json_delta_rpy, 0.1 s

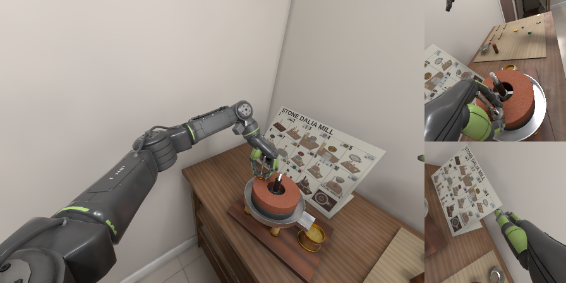R 514 -281 326, -1 0 -100, 100 9 -1, 30, tips 56 104 74, 27 144 96, 4 154 102, -18 145 97, -40 123 85. L 554 87 181, -25 -4 -97, -12 99 -1, 16, tips 16 -31 124, 24 -62 125, 7 -62 126, -10 -43 56, -22 -42 51. Base. Head 28 36. Camera 101 39 621, 72 38 -58, 47 -89 0

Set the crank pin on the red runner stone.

{"left": {"position": {"x": -0.6, "y": 0.3, "z": 0.2}, "rotation": {"roll": -0.1, "pitch": 1.1, "yaw": 0.0}, "grip": 0.02, "thumb": {"thumb_x": -0.2, "thumb_y": 3.2, "thumb_z": 1.0}, "index": {"index_x": 0.5, "index_y": -2.1, "index_z": 1.0}, "middle": {"middle_x": -0.1, "middle_y": -2.1, "middle_z": 1.0}}}
